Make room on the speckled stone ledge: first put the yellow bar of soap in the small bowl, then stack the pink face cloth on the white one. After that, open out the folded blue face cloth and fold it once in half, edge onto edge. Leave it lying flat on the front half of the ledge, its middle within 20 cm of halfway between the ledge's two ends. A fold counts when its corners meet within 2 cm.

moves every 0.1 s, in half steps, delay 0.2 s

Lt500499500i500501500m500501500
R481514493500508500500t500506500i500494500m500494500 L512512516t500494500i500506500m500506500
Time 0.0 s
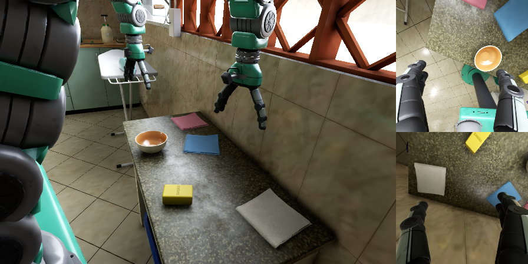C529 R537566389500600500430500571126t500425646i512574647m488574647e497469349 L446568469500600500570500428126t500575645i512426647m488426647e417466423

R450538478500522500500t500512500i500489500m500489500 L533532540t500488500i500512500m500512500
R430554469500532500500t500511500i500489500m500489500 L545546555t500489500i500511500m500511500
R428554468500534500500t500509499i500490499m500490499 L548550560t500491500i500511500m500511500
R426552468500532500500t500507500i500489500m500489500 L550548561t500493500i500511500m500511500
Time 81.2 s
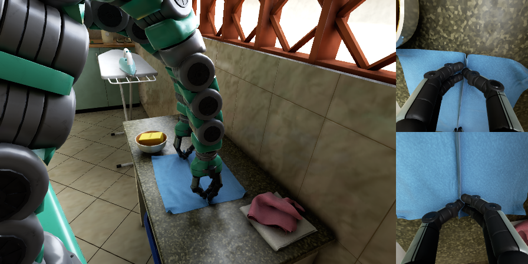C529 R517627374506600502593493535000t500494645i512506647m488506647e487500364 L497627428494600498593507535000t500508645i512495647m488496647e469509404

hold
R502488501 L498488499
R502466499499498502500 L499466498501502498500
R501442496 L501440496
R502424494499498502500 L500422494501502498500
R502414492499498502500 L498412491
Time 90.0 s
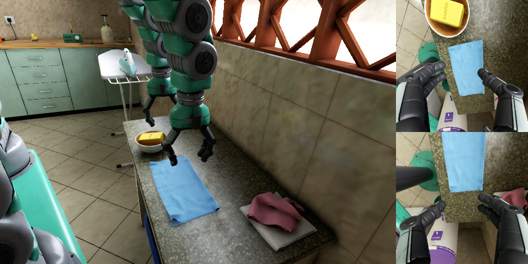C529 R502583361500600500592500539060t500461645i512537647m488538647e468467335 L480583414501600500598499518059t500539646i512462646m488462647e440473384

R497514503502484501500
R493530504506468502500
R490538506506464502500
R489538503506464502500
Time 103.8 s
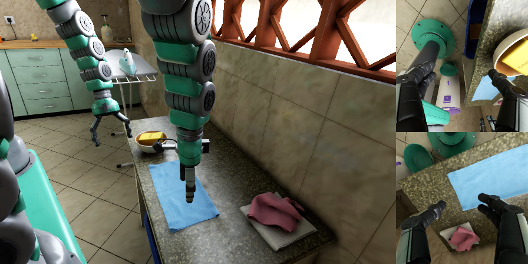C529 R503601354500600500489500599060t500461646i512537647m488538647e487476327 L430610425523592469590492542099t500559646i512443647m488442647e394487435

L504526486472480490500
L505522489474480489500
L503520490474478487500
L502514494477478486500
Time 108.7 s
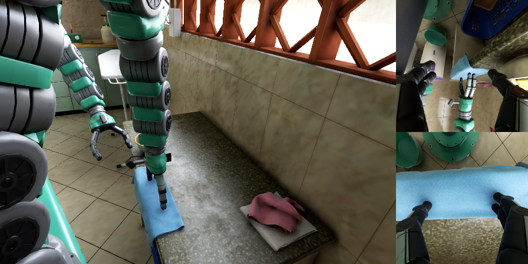C529 R477627378501600501461500592115t500433646i512566647m488565646e474496363 L432619419549570447574500568099t500559646i512443647m488442647e371513459

Rt500502500i500500499
hold
R500502500
hold
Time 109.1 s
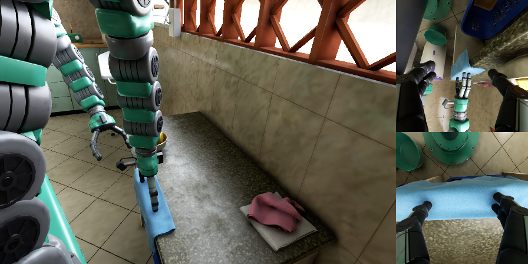C529 R472627376500600500461500592115t500433646i512565647m488565646e470495363 L432619419549570447574500568099t500559646i512443647m488442647e370513459

Rt500501500i500500501
hold
hold
hold
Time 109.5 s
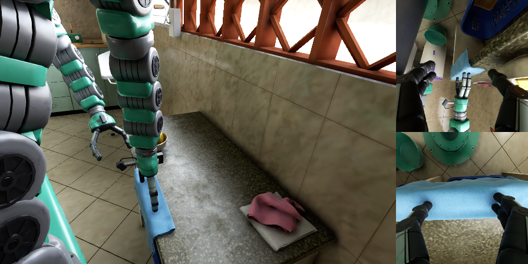C529 R472627376500600500461500592115t500434645i512566646m488565646e471495363 L432619419549570447574500568099t500559646i512443647m488442647e370513459

hold
hold
hold
R494502498500492500500t500501501
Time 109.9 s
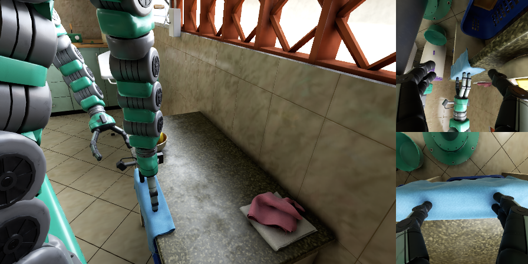C529 R472627376500600501461499592115t500434645i512566647m488565646e471495362 L432619419549570447574500568099t500559646i512443647m488442647e370513459

R489502495500486500500
R487502494500484500500
R487502494500484500500
R491502496
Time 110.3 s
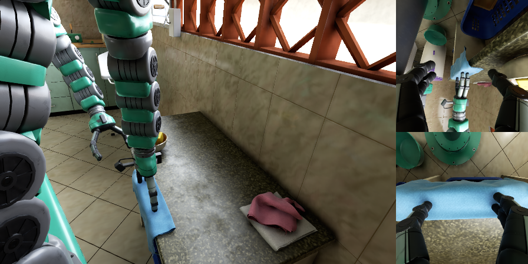C529 R471627375500600500455500589115t500434646i512566647m488565646e470495362 L432619419549570447574500568099t500559646i512443647m488442647e370513459

hold
R498502499
hold
Rt500501500
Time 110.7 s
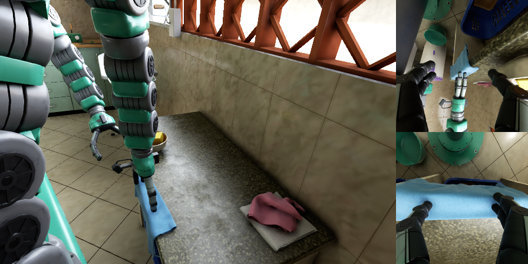C529 R470627375500600500450500587115t500433646i512566647m488565646e469495362 L432619419549570447574500568099t500559646i512443647m488442647e370513459

hold
hold
Rm500500501
hold
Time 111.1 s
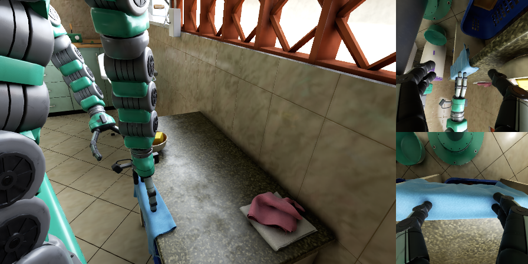C529 R469627375500600500450500587115t500433646i512566647m488565646e469495362 L432619419549570447574500568099t500559646i512443647m488442647e370513459

hold
hold
R500502500500498500500
hold
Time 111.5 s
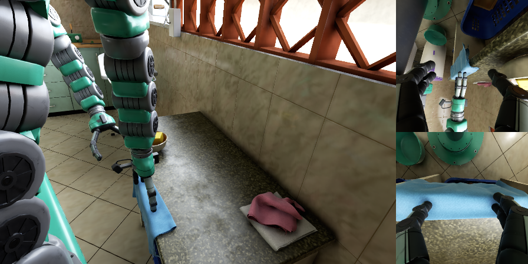C529 R469627375500600500450500587115t500433646i512566647m488566647e469495362 L432619419549570447574500568099t500559646i512443647m488442647e370513459

hold
hold
Rm500500499
hold
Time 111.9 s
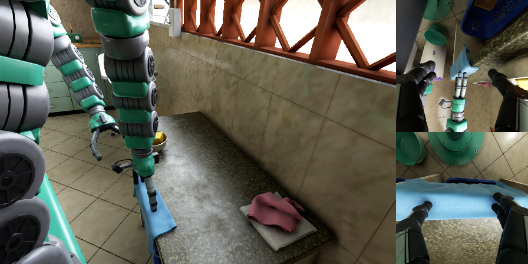C529 R470627375500600500450500586115t500434646i512566647m488566647e469495362 L432619419549570447574500568099t500559646i512443647m488442647e370513459

hold
hold
hold
R509502504502506501500
R522502510502510501500
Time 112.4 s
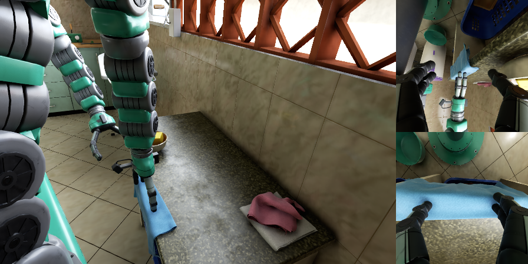C529 R470627375500600500450500586115t500434646i512566647m488566646e469495362 L432619419549570447574500568099t500559646i512443647m488442647e370513459

R535502516500512500500
R543502518500514500500
R547502519500510500500
R549502519500506500500
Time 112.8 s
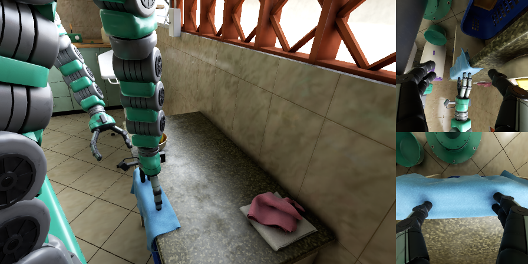C529 R475627377500600500456500590115t500434646i512566647m488566646e472496363 L432619419549570447574500568099t500559646i512443647m488442647e370513459

R549502519
R551502520
R551502520i500499500m500500501
R551502520
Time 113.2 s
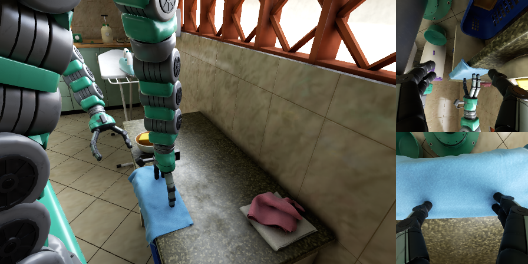C529 R485627381499600500460500592115t500434645i512566647m488566646e481497363 L432619419549570447574500568099t500559646i512443647m488442647e370513459

R549502517t500501500
R550502515t500499500m500499500
R550502515t500499500
R546502512
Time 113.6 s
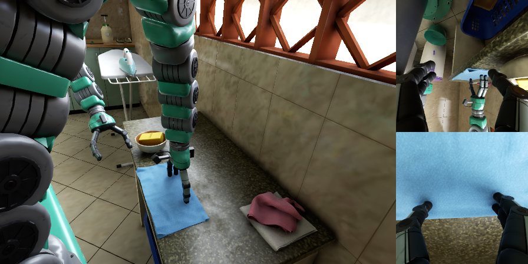C529 R496627385499600500460500592115t500434645i512565647m488566647e490498363 L432619419549570447574500568099t500559646i512443647m488442647e370513459

R535502507
R525502507t500501500
R515502506
Rm500499500
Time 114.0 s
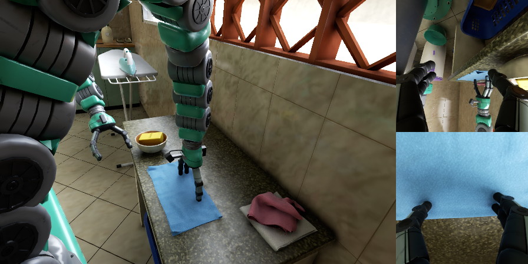C529 R504627387499600500460500592116t500433645i512565647m488566647e497500362 L432619419549570447574500568099t500559646i512443647m488442647e370513459

hold
hold
hold
R502486501 L505484497511510505500
R502466501t500501501 L508464492524518511500
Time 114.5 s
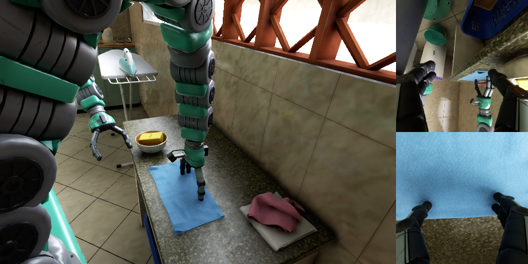C529 R506627387500600500460500592115t500433645i512566647m488566646e498500362 L432619419549570447574500568099t500559646i512443647m488442647e370513459

R501448498 L511450489530520512500
R498438493 L516444486528520510500
R494434484 L523444485530520506500
R492434475t500499499m500501500 L527448484530518506500
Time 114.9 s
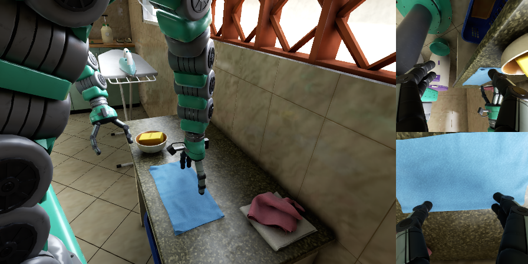C529 R506619387500600501460500592114t500434646i512565647m488565646e497495359 L433611417537581455582494557099t500559646i512443647m488442647e381499448

R489440462 L533450484528518510500
R486450453 L542454482527518515500e579438395
R483456448 L552458485526520517500e588450393
R478462442m500499500 L557466486525520517500e595464393
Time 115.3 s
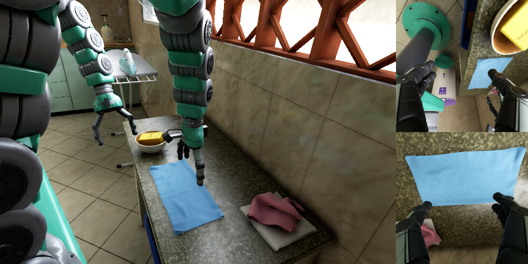C529 R504605380500600501460500592115t500433645i512565647m488566646e492484348 L440599414526592470590489543099t500559646i512443647m488442647e394480425

R478464441 L560472485525518517500
R482466442 L562478485527518515500
R484474450 L553482487527518515500
R487482463 L536490489525518517500
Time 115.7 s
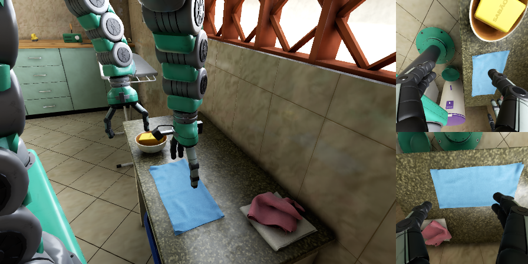C529 R499597368501600501460500592115t500433645i512565647m488565646e487476334 L452592411510599486596495528099t500559646i512443647m488442647e415472401

R492490481 L520496495
L506498500506504502500
hold
L498500499500500500500
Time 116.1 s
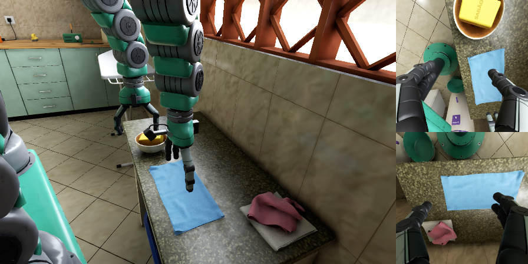C529 R497593361500600500460500592115t500433645i512565647m488565646e484472326 L459590410500600500598500518099t500559646i512443647m488442647e428472382

hold
hold
hold
hold
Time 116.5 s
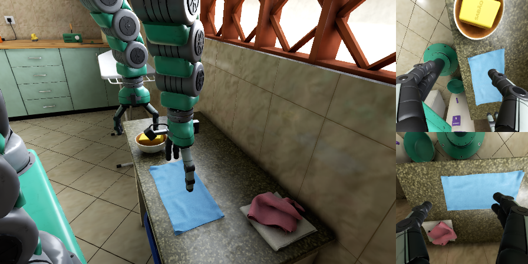C529 R497593361500600500460500592115t500433645i512565647m488565646e484473326 L458590410500600500598500517099t500559646i512443647m488442647e428472381

hold
hold
hold
hold
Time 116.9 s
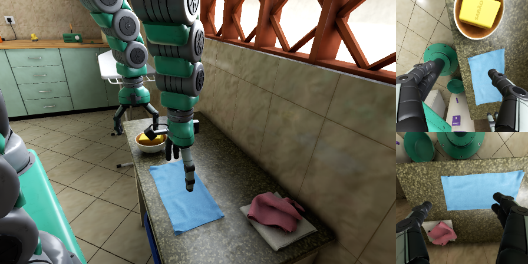C529 R497593361500600500460500592115t500433645i512565647m488565646e484473326 L458590410500600500598500517099t500559646i512443647m488442647e428472381

done
